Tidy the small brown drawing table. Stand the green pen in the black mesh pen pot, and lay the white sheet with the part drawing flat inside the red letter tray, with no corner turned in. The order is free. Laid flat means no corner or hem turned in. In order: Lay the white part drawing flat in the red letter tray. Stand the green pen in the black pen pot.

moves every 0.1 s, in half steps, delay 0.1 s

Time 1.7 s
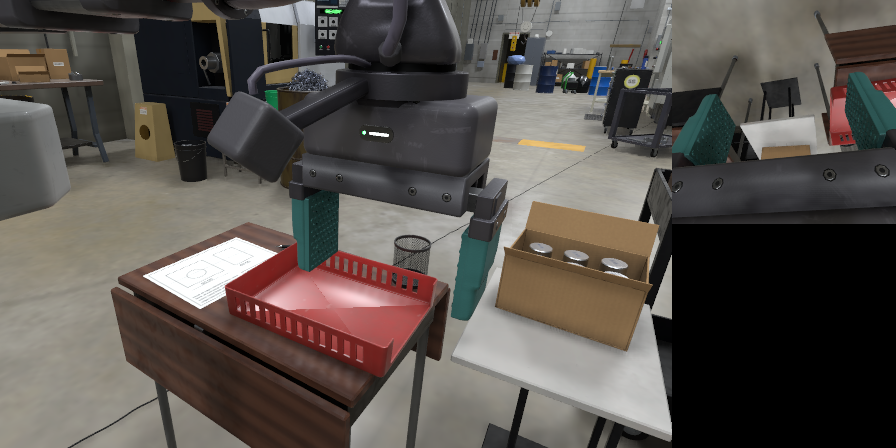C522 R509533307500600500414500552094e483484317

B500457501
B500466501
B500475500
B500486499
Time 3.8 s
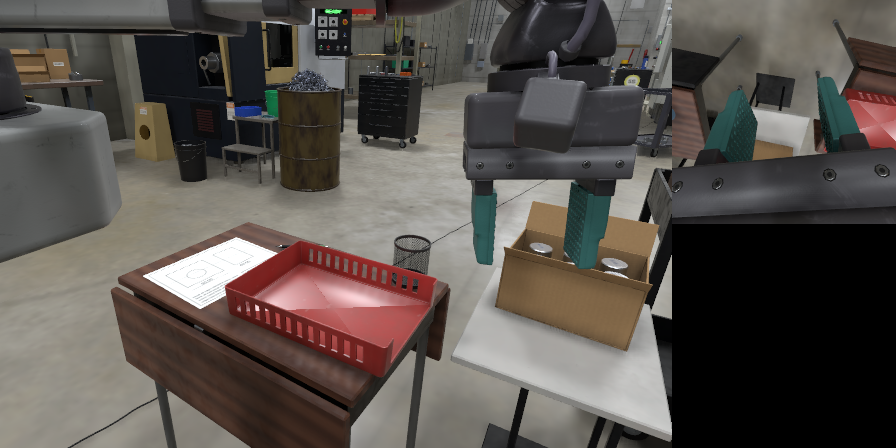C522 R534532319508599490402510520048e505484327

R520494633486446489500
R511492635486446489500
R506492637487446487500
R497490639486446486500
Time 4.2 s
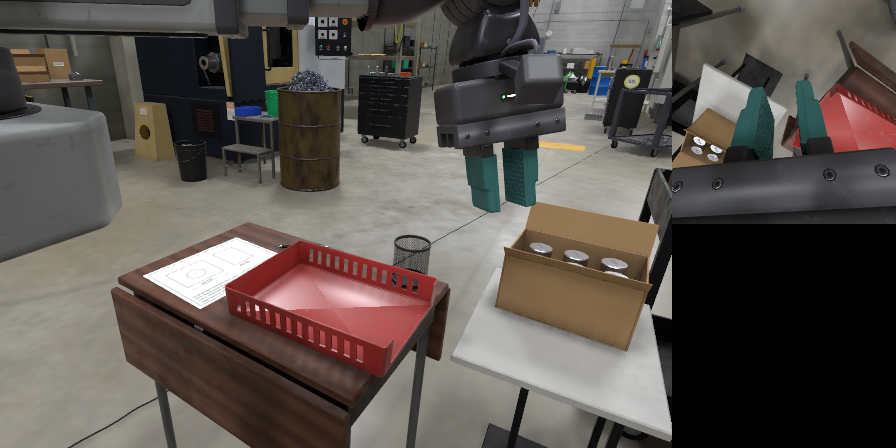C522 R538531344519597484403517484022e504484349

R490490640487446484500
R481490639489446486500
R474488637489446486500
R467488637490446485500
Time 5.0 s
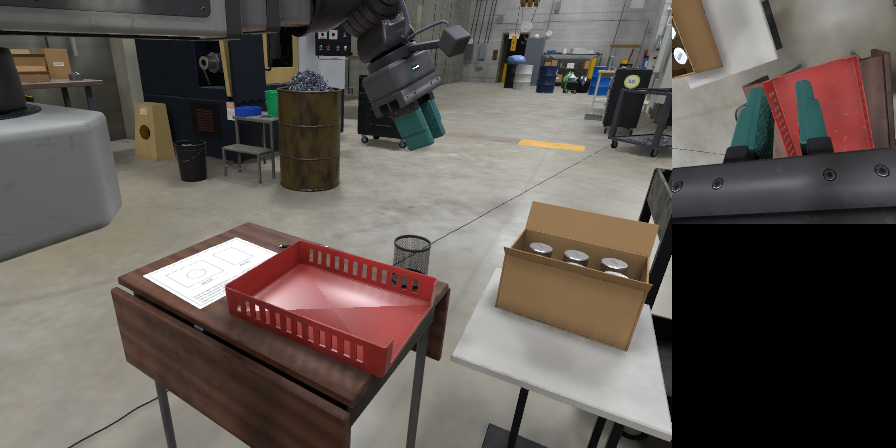C522 R530527397547588491441523423022e486484387

R433486624492450483500
R426484619492450483500
R419484617495450484500
R411484613495450484500
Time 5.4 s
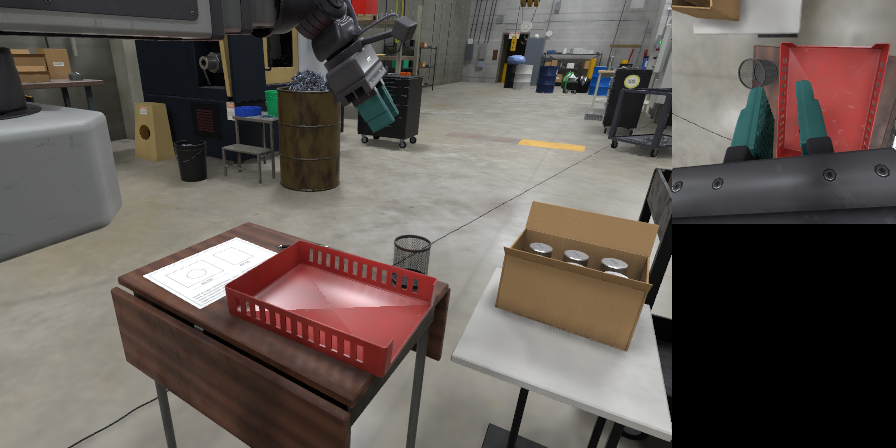C522 R517524420558582503472522407022e472484400

R409484607495450484500
R403484602495450484500
R397482596496450483500
R391482591496452483500
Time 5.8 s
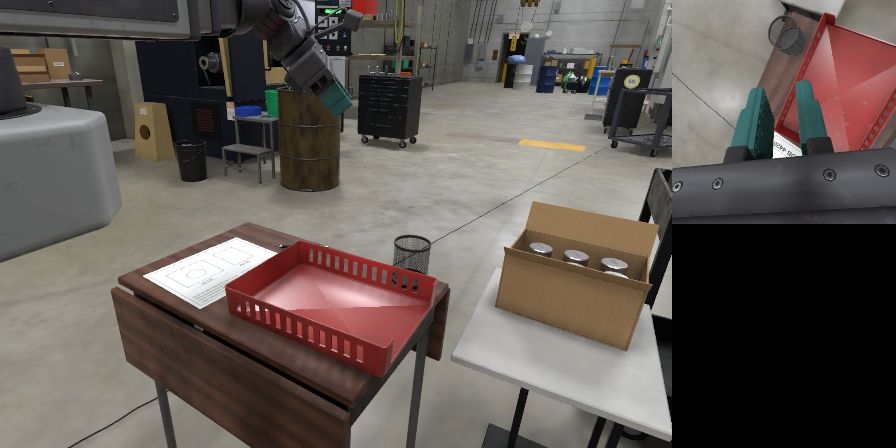C522 R502521439563576517502520402022e457484410

R387482586498452481500
R382482580498452481500
R380482574499454483500
R378482565499456483500
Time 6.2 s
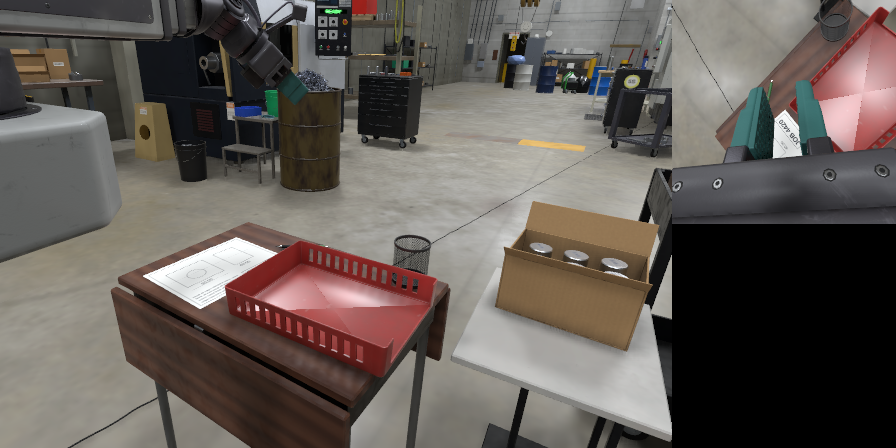C522 R478517458563568537538513409022e440484416

R380482559499456483500
R388484547500460484500
R399486538500464487500
R411488531501470489500
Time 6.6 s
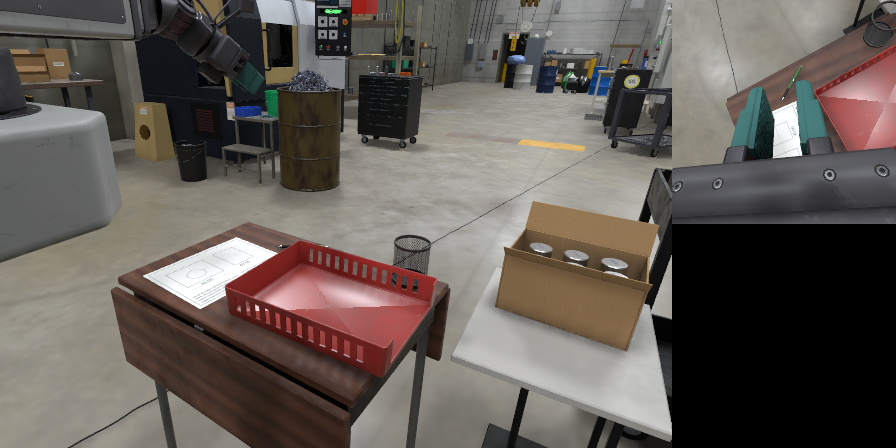C522 R455514469559561553563506423022e424484419

R425490525501474492500
R440492518501480492500
R453494512501484494500
R468496508502488496500
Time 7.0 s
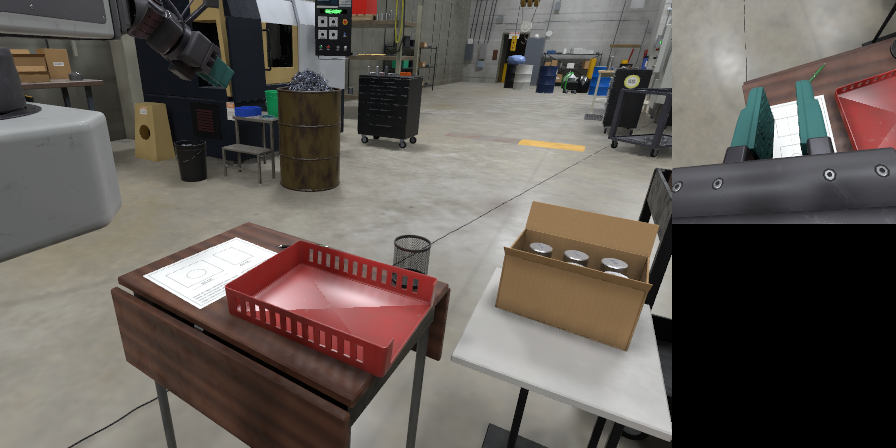C522 R440512474553557563576501435022e415484419

R478498505500492497500
hold
hold
R500500500
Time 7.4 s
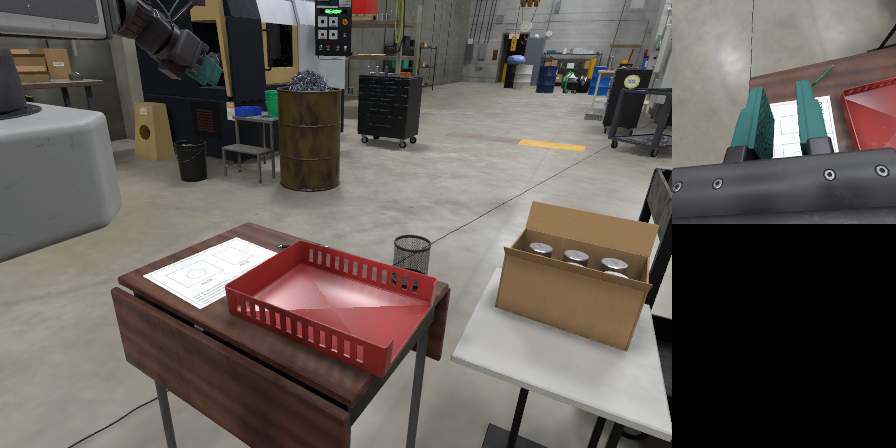C522 R435511476550556566580499439022e412484418

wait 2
R500502500
R500510500e502510499
R500522500e502522499
R500536500e502536499
R500548500e501544502
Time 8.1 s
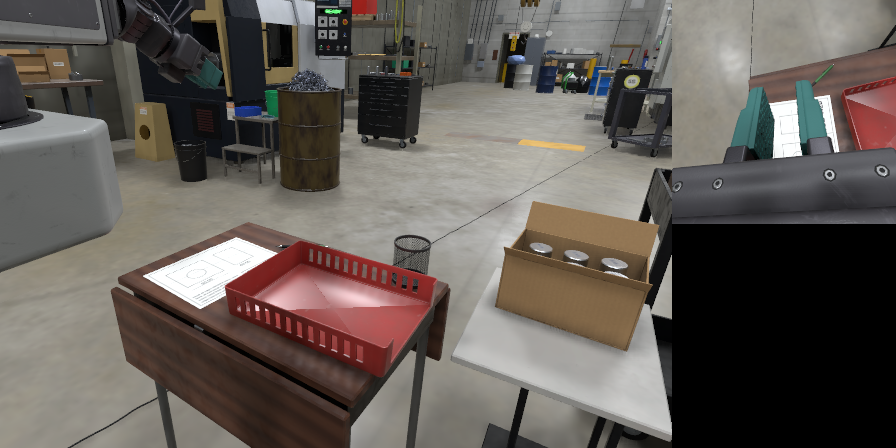C522 R435514476550556566580500439022e412485418

R500558500e503548503
R500564500e503550503
R500562500e503550503
R500560500e501550502
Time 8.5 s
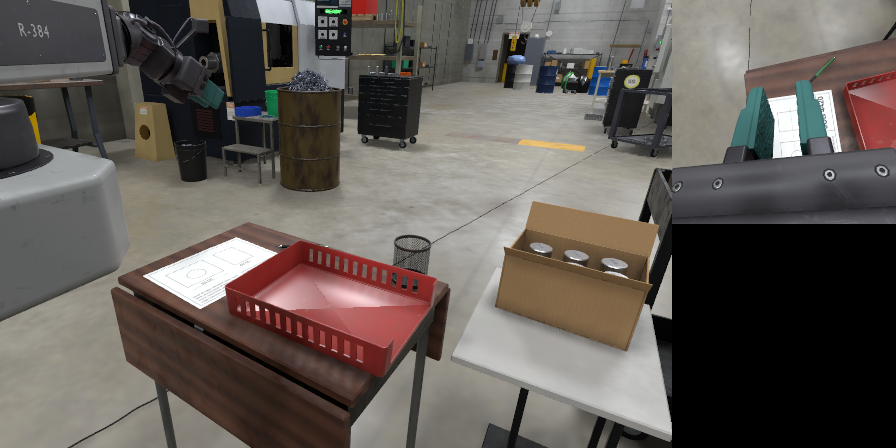C522 R435524476550557565580500439022e412495419

R500558500e501550502
R500556500e500550500
R500556500e502550499
R500558500e501550502
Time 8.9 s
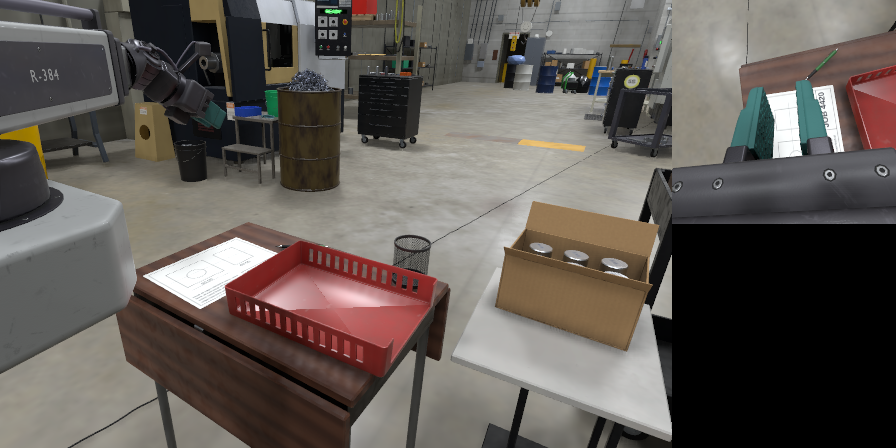C522 R435534476550557565580500439022e412505419

R500558500e501550502
R500558500e501550502
R500556500e500550500
R500558500e501550502
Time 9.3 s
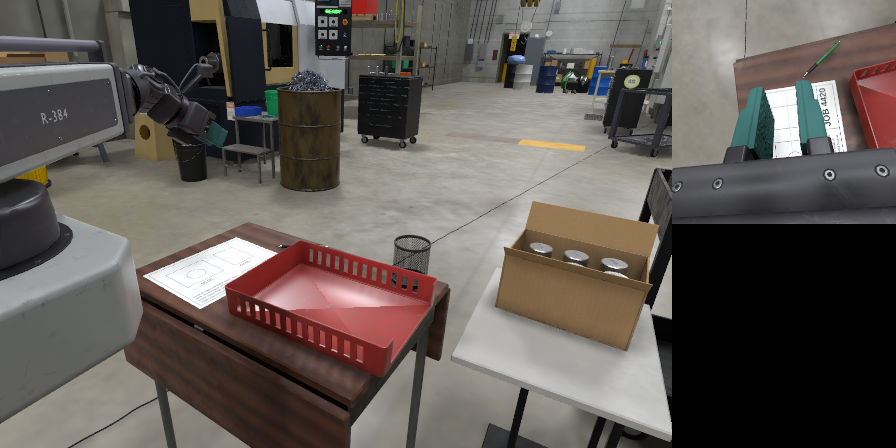C522 R435544476550557565580500439022e412515419

R500558500e500550500
R500558500e501550502
R500556500e500550500
R500552500e502550499
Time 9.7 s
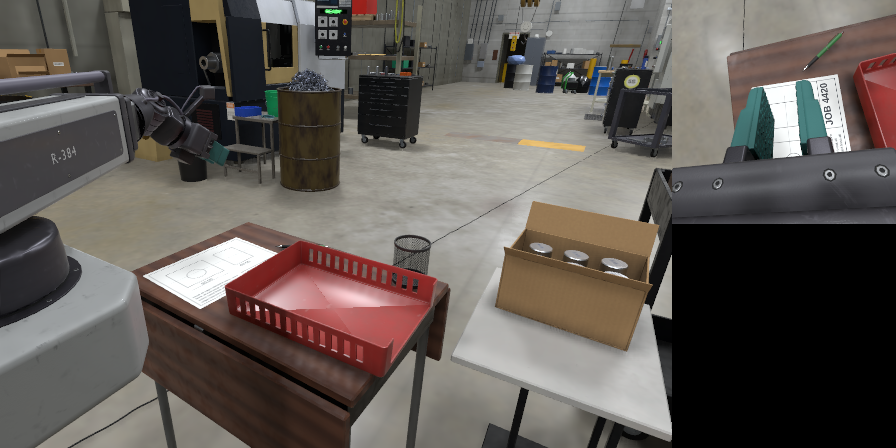C522 R435554476550557565580500439022e412525419

R500542500e499548496
R500530500e500534497
hold
hold
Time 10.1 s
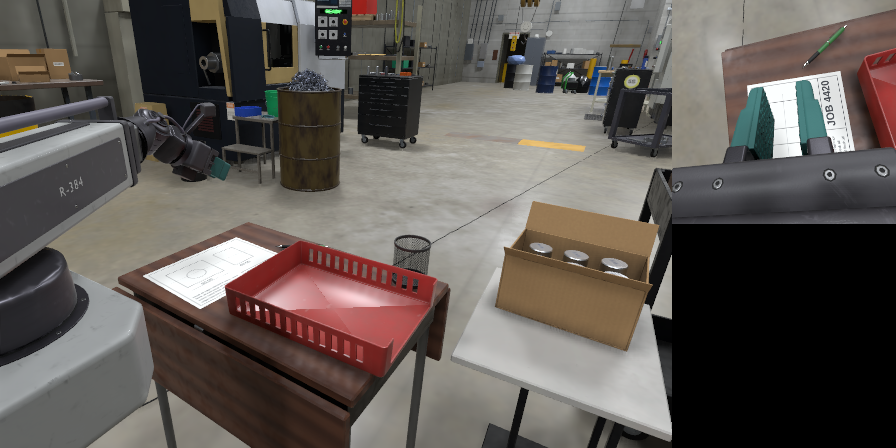C522 R435561476550556566580500439022e412534418

hold
R500502500
R500510500e500510500
R500522500e500522500
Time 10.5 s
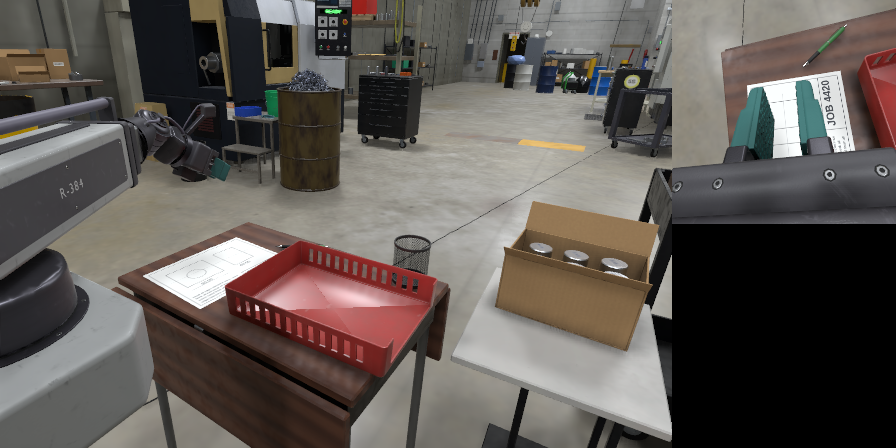C522 R435561476550556566580500439022e412534418

R500534500e500534500
R500546500e500542500
R500556500e501548502
R500564500e503552503
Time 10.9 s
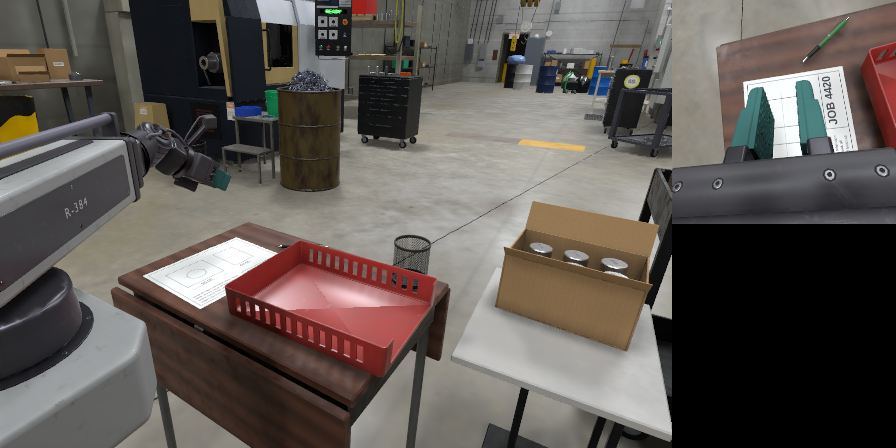C522 R435568476550556566580500439022e412540418

R500564500e503550503
R500560500e501550502
R500558500e501550502
R500556500e500550500
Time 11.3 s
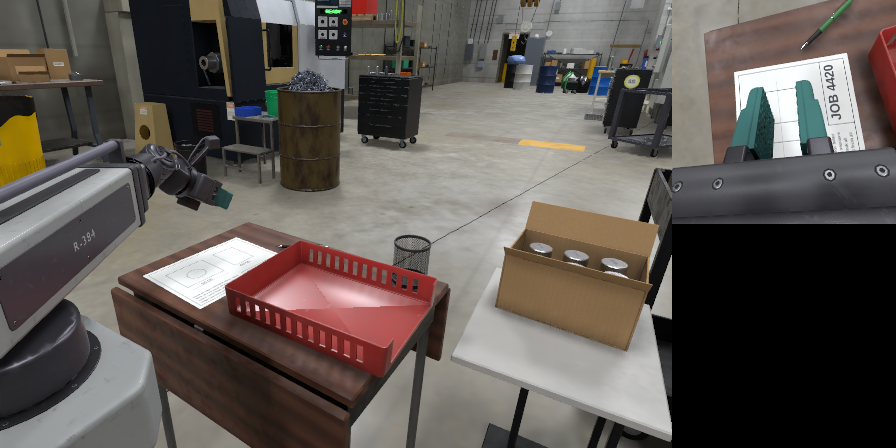C522 R435579476550558565580500439022e412550419

R500556500e500550500
R500556500e500550500
R500558500e501550502
R500556500e500550500
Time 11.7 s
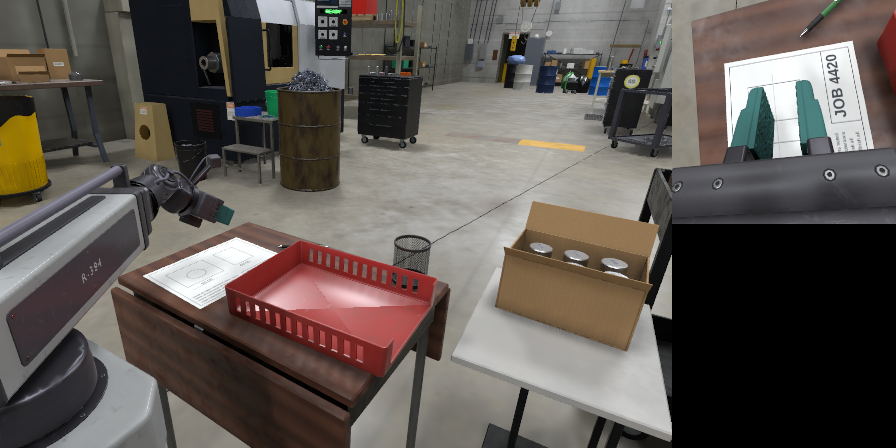C522 R435589476550557565580500439022e412560419

R500558500e500550500
R500556500e500550500
R500558500e501550502
R500556500e500550500
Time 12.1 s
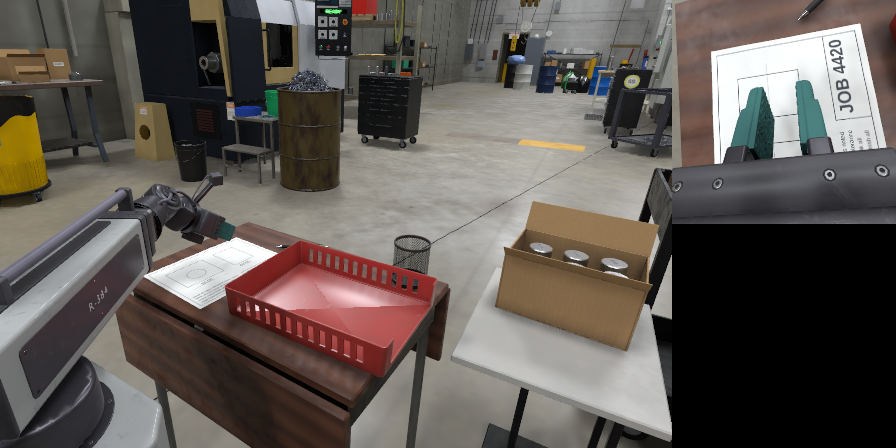C522 R435598476550557565580500439022e412570419

R500556500e500550500
R500552500e499550498
R500544500e499548496
R500530500e500534497
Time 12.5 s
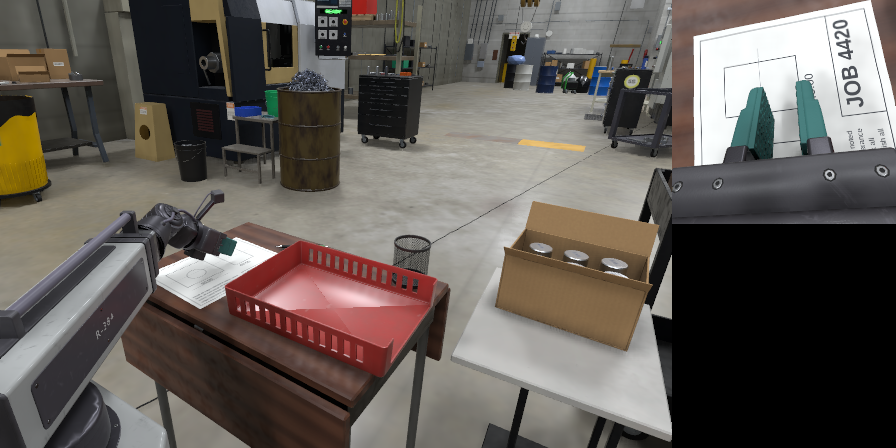C522 R435609476550557565580500439022e412580419

R500516500e499516498
hold
hold
hold
R498504501497500503500
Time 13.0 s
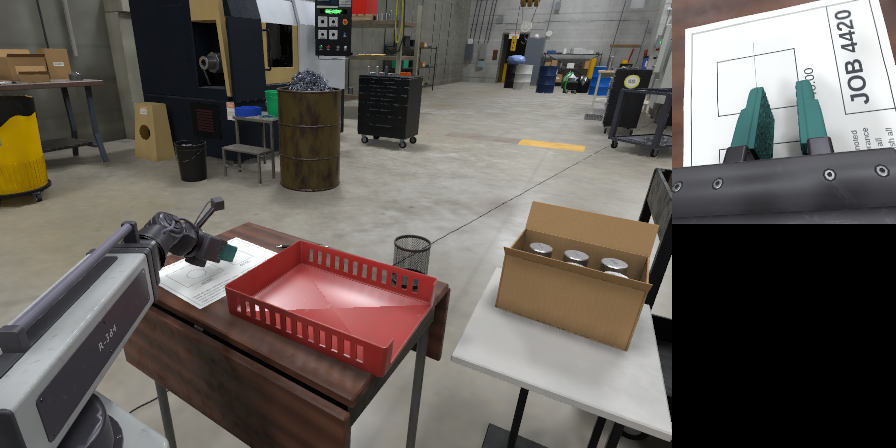C522 R435612476550556566580500439022e412584418

R497510503494500505500
R497516503491500508500
R498520504489500509500
R500518503489500509500
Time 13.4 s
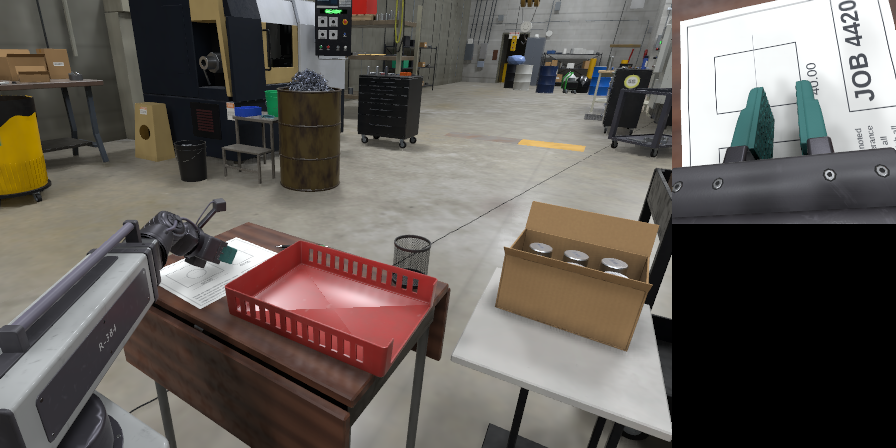C522 R435614476548560564580500439022e412584420

R501516502491500508500
R500510500494500505500
hold
R500504500498500501490
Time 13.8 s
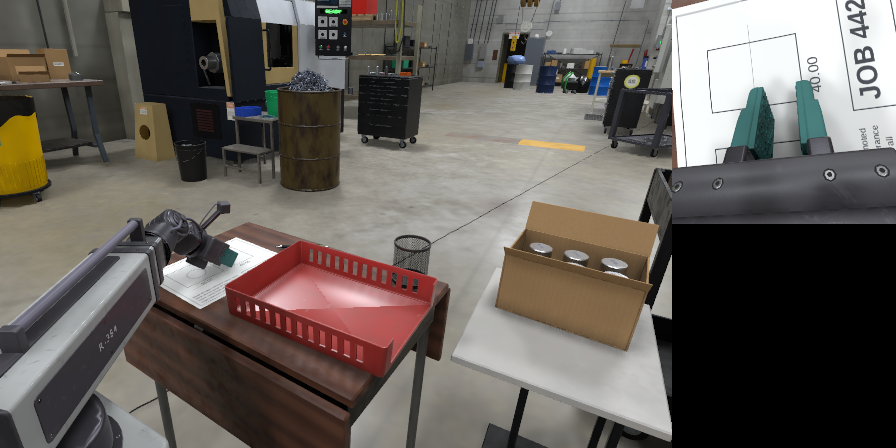C522 R435616476546565561580500440022e413584422

R500504500498500501490
R500504500498500501490
R500504500498500501490
R501504502498500501493
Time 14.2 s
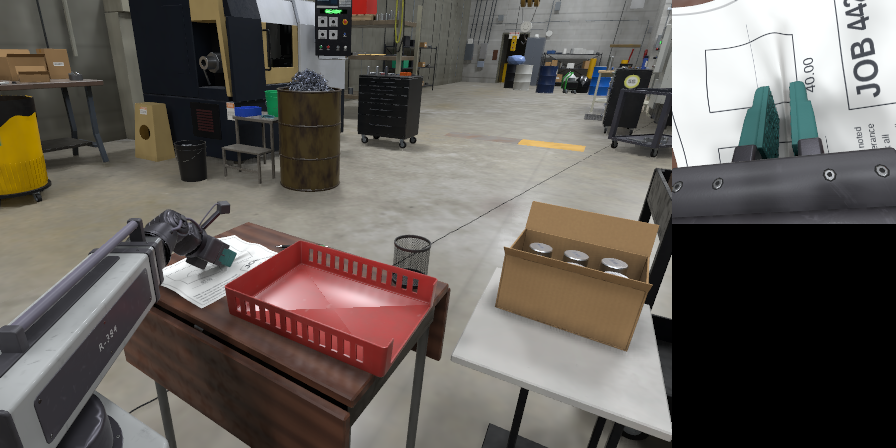C522 R435616476546565561580500440014e413584422

R501504502498500501494
hold
hold
hold
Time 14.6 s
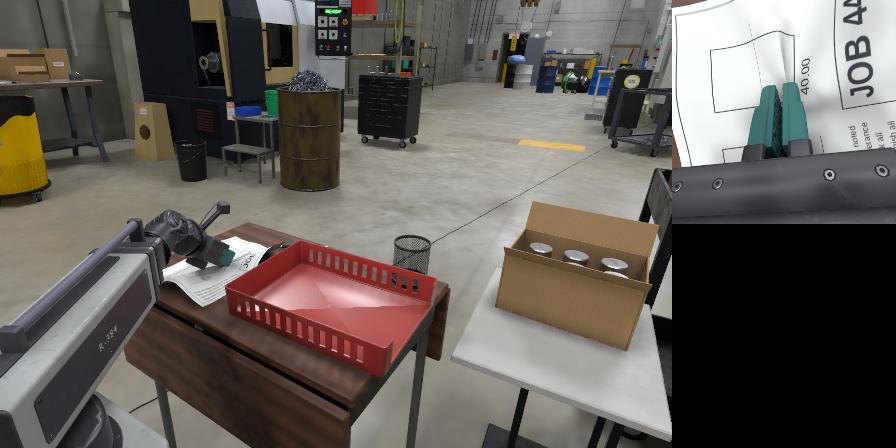C522 R435616476546565561580500440004e413584421

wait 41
R500502503
R500498503502502499500
R500494503503502497500
R501488502506500495500
R500486500506500495500
R499490498505500496500
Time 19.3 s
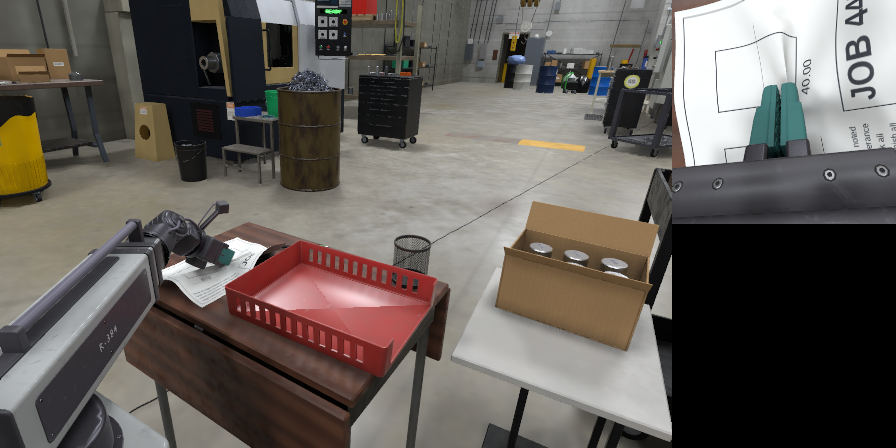C522 R435615476547563562579500439002e413584421

hold
hold
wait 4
R500496500
R500484500e500484500
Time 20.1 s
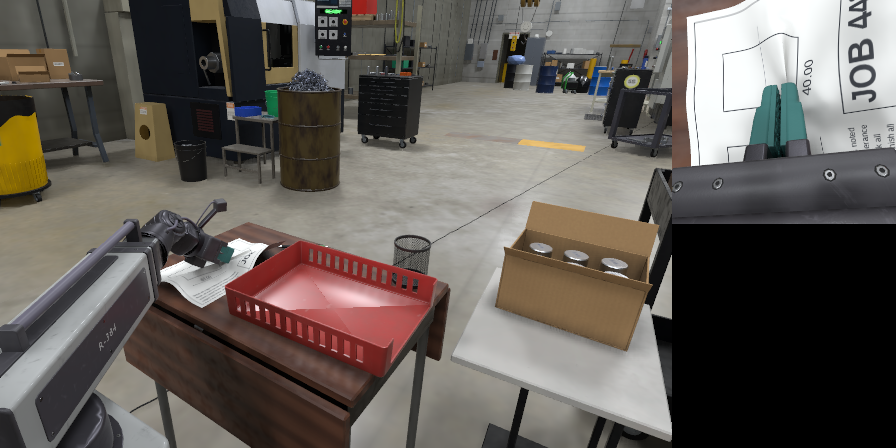C522 R435614476548561563579500439002e412584420

R500468500e500468500
R500452500e500456500
R500442500e500450497
R500434500e499448496
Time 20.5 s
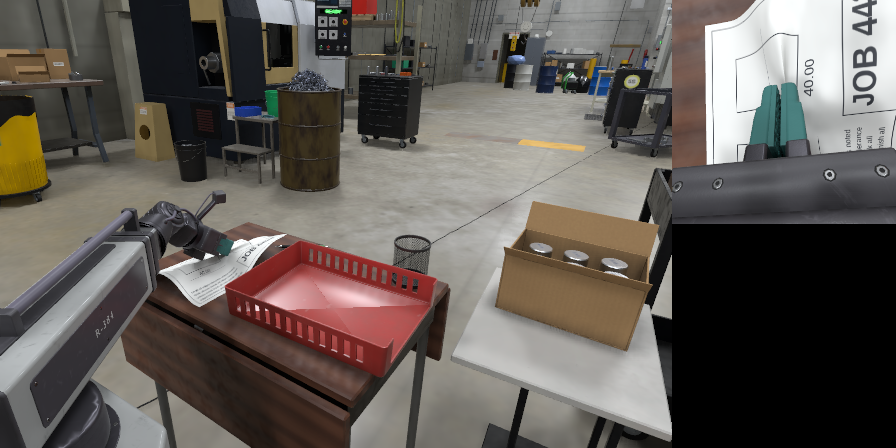C522 R435607476549560563579500439002e412579420

R500438500e500450497
R500442500e499450498
R500442500e500450500
R500444500e500450500
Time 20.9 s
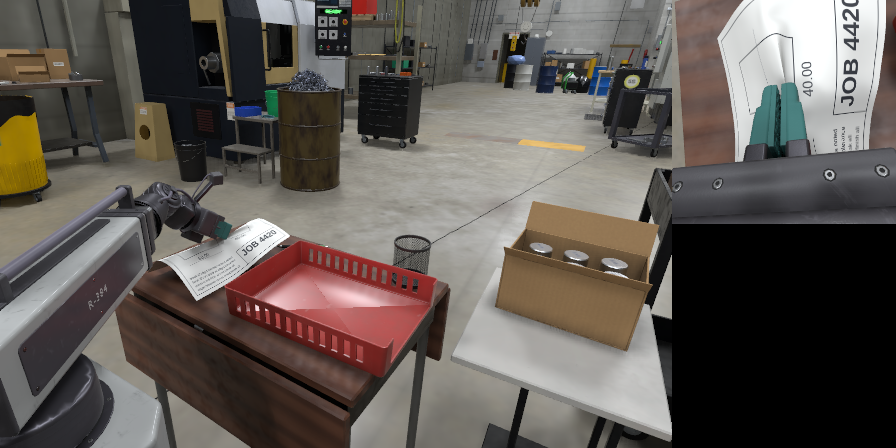C522 R435596476549559564579500439002e412569420

R500444500e500450500
R500444500e500450500
R500442500e502450499
R500442500e502450499
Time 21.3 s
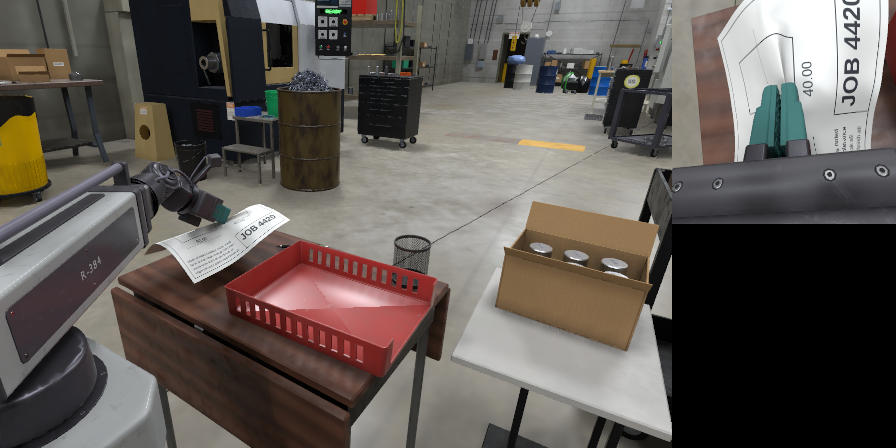C522 R435587476549559564579500439002e412559420

R500444500e500450500
R500454500e503450503
R500468500e503462503
hold
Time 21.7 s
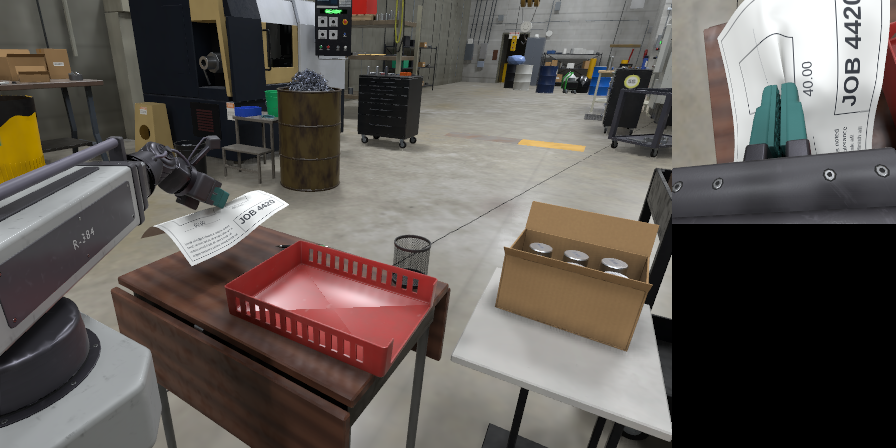C522 R435577476549560563579500439002e412549420

hold
hold
hold
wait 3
R513500497500504500500
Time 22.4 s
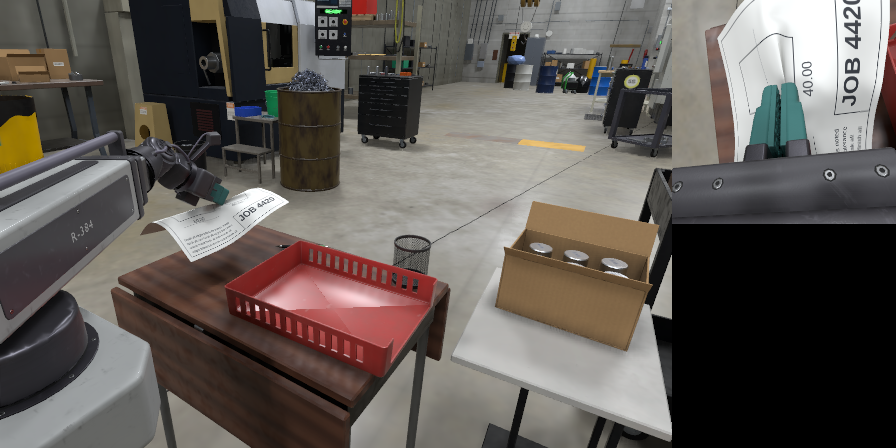C522 R435576476548560563579500439002e412547420

R529500495500512500500
R557498487500524500500
R580498479502534499500
R603498465502546499500
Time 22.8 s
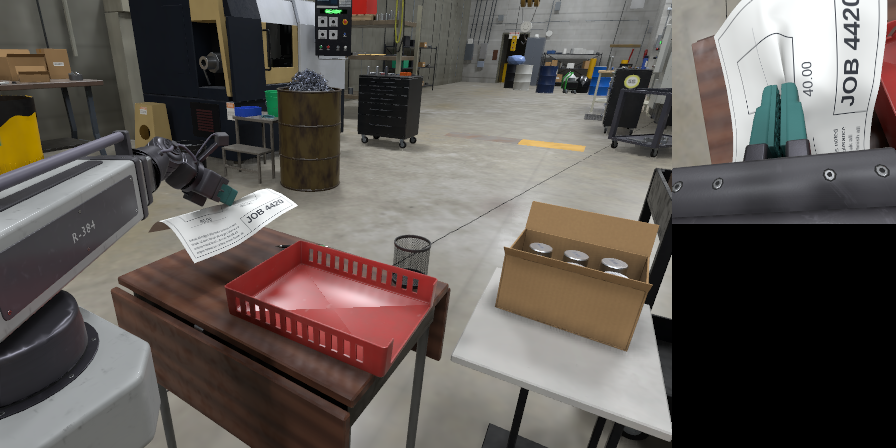C522 R442576474555560558573500431002e414547421

R616498455500552497500
R621496446500558497500
R617496438500558497500
R614496431500562497500
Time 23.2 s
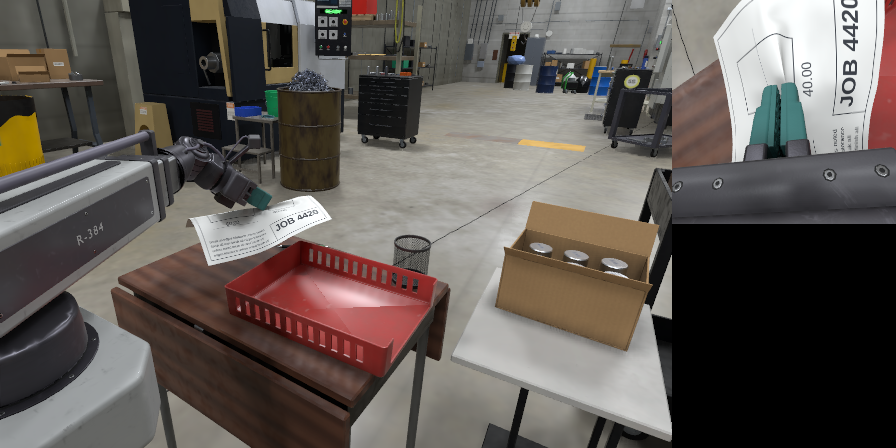C522 R464576466571560537546500411002e424547423

R607498426499562498500
R603496417499564498500
R598496411500564497500
R591496403500566497500
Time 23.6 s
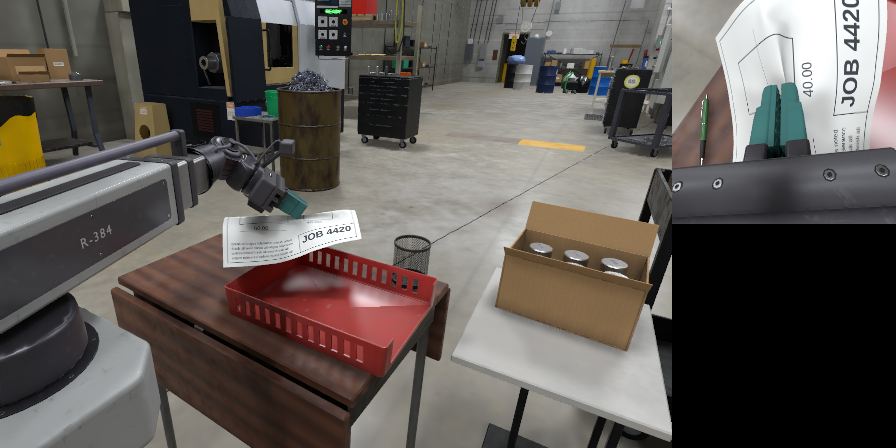C522 R484575451580559506507500400002e437547424

R584496401497566497500
R571496404497562497500
R556496413499556498500
R537496434499542498500
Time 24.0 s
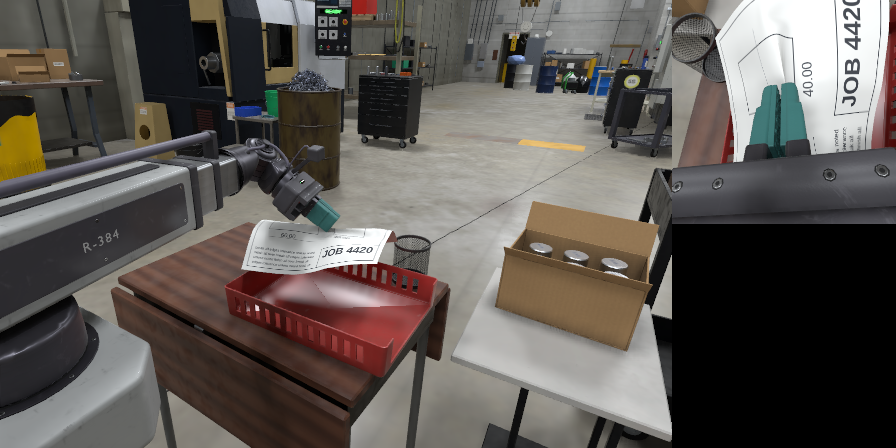C522 R500575433577558473466500406002e451547423

R522498457499528498500
R509498480
hold
hold
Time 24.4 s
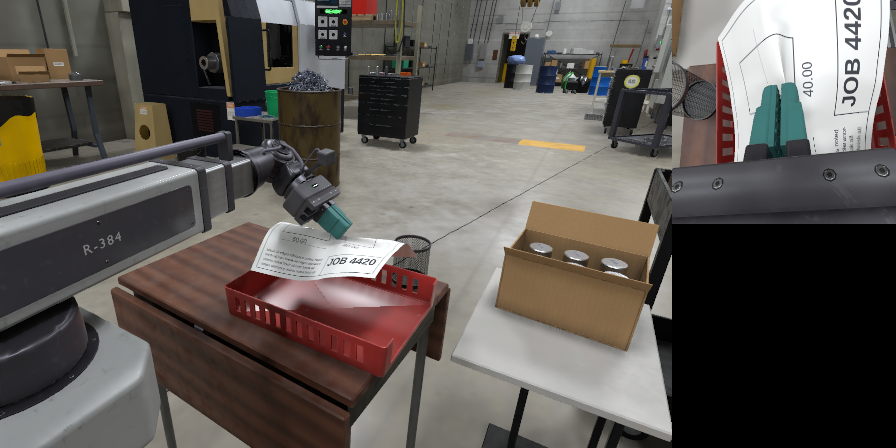C522 R504575425572558461452501413002e458547422

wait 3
R500500500500502500500
R500506500
R500516500e501516502
R500530500e500530500
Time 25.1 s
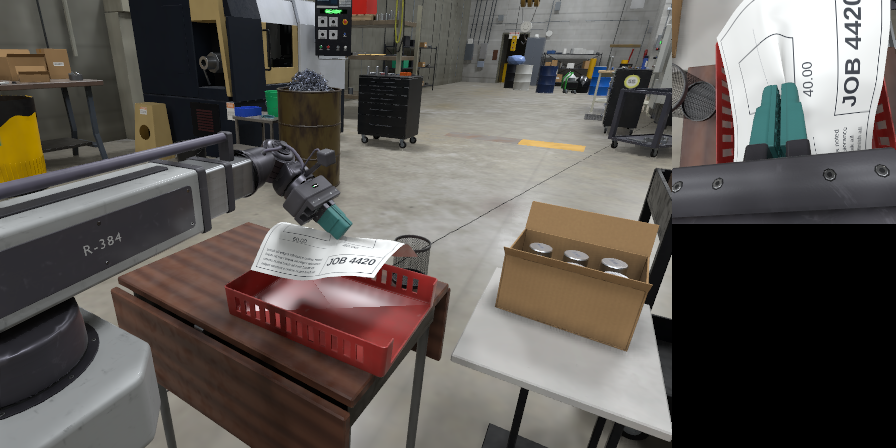C522 R504575425571557460451500413002e458547422

R500544500e502540499
R500558500e503550497
R500564500e503550497
R500564500e503550497
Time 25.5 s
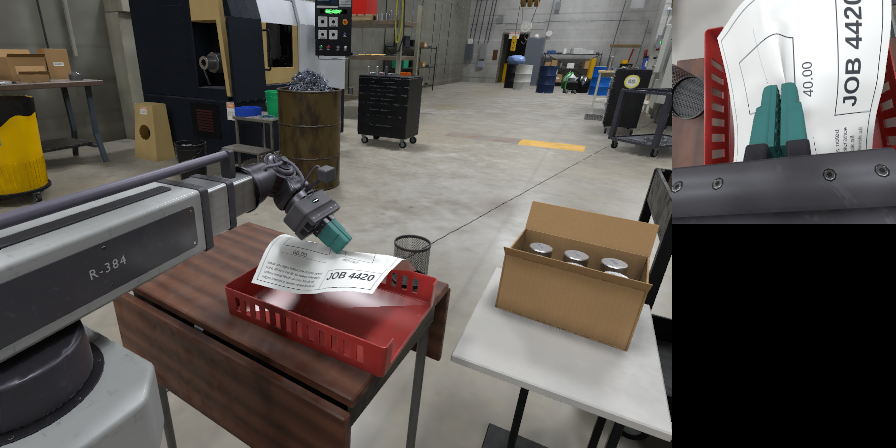C522 R504584425571558460451500413002e458554422

R500558500e502550499
R500558500e502550499
R500556500e500550500
R500558500e502550499
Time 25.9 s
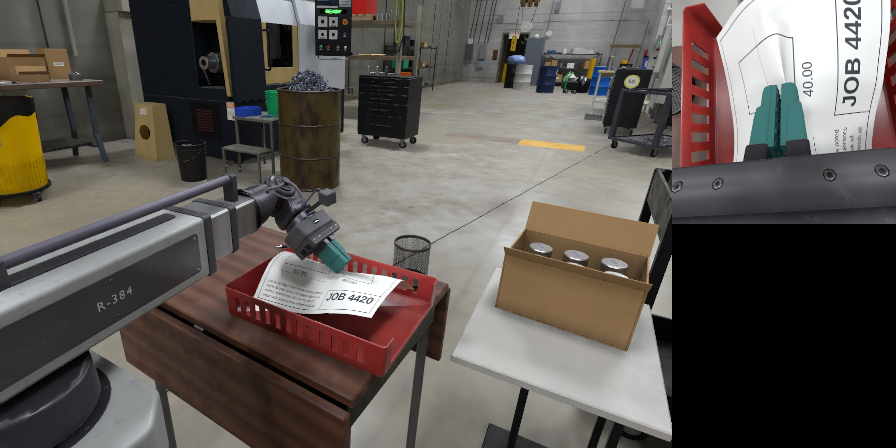C522 R504594425570559460451500413002e458564422

R500558500e500550500
R500556500e500550500
R500556500e500550500
R500556500e500550500
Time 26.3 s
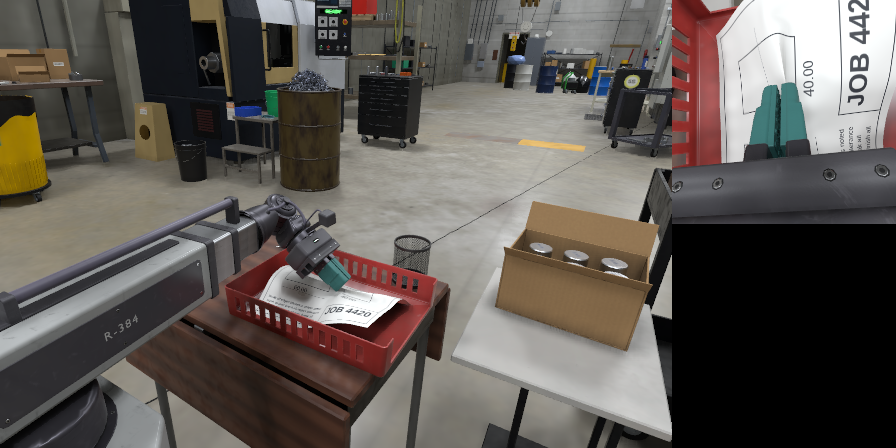C522 R504603425570559460451500413002e458574422

R500554500e500550500
R500546500e498550501
R500532500e498538501
R500516500e498518501
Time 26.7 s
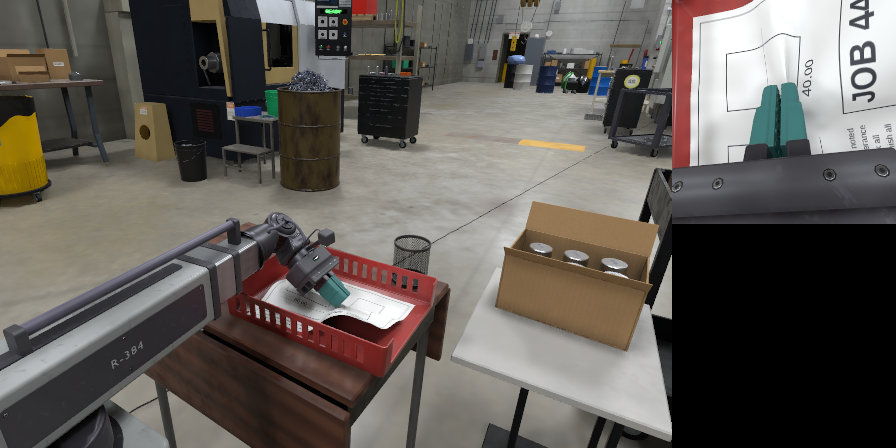C522 R504613425571558460451500413002e458584422

hold
hold
hold
R500502500500500500521
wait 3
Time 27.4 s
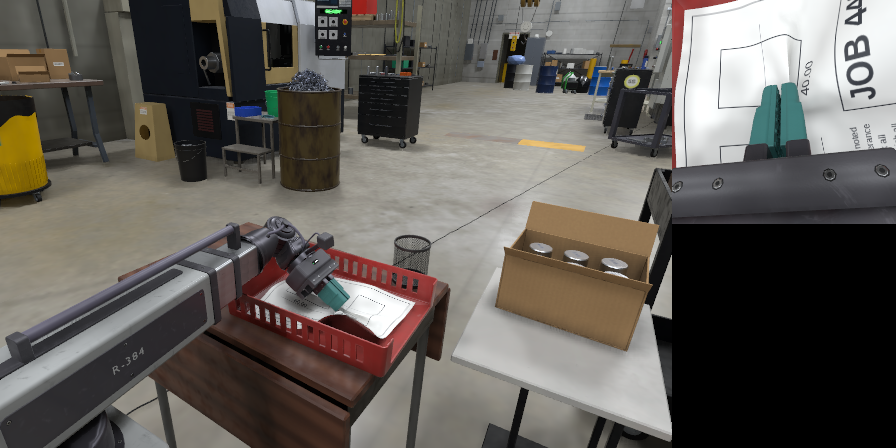C522 R504614425571557460451500413002e458587422

hold
hold
R502498499499500498500
R502490499495500494500
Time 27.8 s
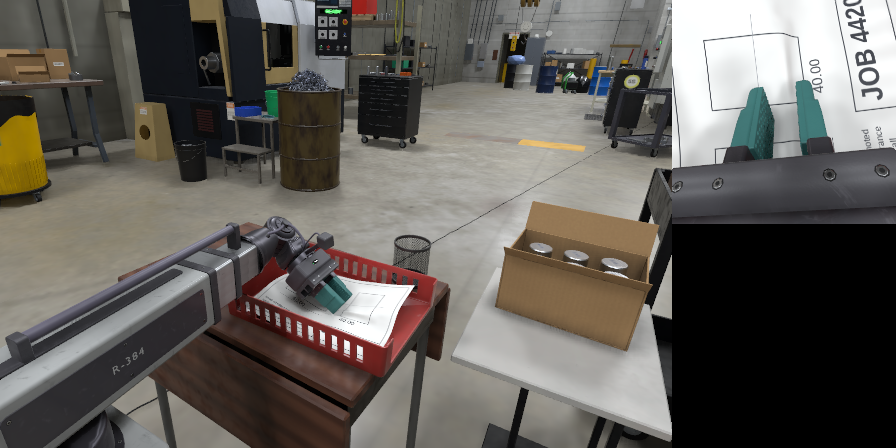C522 R504614425572557460451500413022e458587422

R500478500493500488500
R500470500489500480500
R500468500489500480500
R500478500493500488500
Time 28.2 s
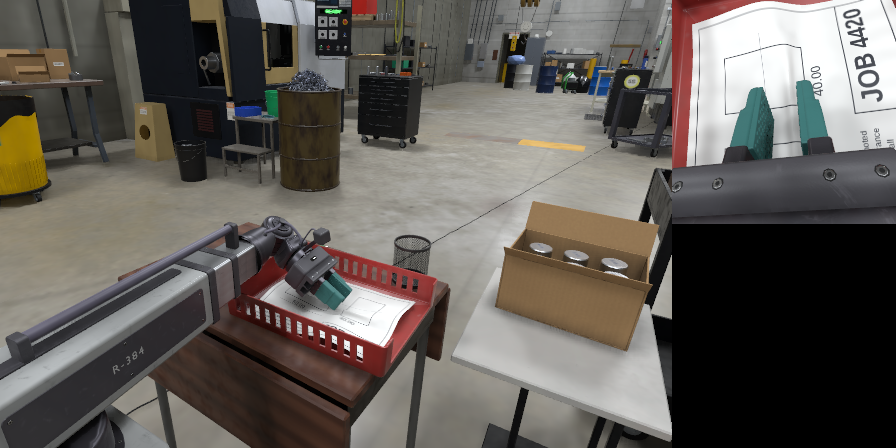C522 R504611425575550457451500413023e456587423

R500488500
hold
R500498500500500500484
hold
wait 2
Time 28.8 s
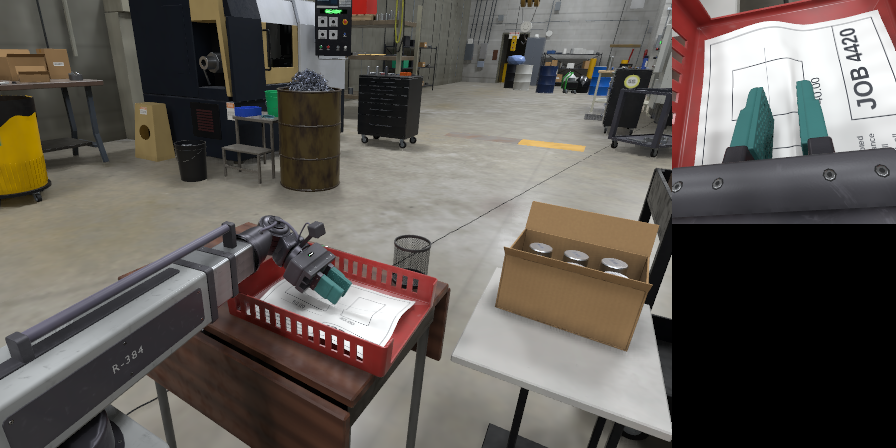C522 R504608425578544456451500413023e455587424

hold
hold
hold
hold
